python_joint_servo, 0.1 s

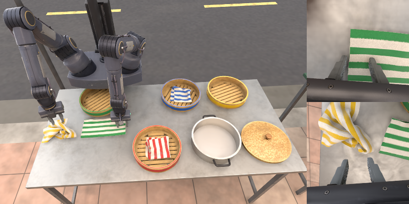R joints -14 36 -23 114 163 -29 174, 427 -239 897, 4 -3 -100, -29 96 -4, 39. L joints -26 67 -20 111 7 9 12, 385 91 754, -1 -3 -100, 4 -100 3, 46. Torso joints 565. Base. Camera 1113 254 1796, -65 3 -76, 7 100 -2
right.servo_j([-0.243, 0.636, -0.399, 1.983, 2.837, -0.502, 3.031])
right.gripper.move(0.039)
left.servo_j([-0.460, 1.175, -0.350, 1.942, 0.126, 0.151, 0.216])
left.gripper.move(0.046)
torso.move(0.565)
base.move(0.000, 0.000, 0.000)

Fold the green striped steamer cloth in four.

left.servo_j([-0.458, 1.181, -0.349, 1.940, 0.126, 0.147, 0.216])
